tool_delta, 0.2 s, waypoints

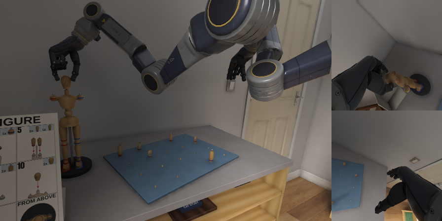R 323 25 835, 0 100 0, -19 0 98, 96, tips 15 -12 123, 21 106 124, 4 106 125, -13 107 122, -28 104 102. L -352 41 641, 1 99 -13, 99 0 12, 21, tips 15 -22 124, 15 -72 125, 6 -43 70, -10 -42 60, -22 -40 55. Base. Camera 394, 1 22 97, 100 -4 0

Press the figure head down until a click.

R500500500500500500500 L498499489500500500493t500496500i500504500m500499504r500502506l501502505 B500500500
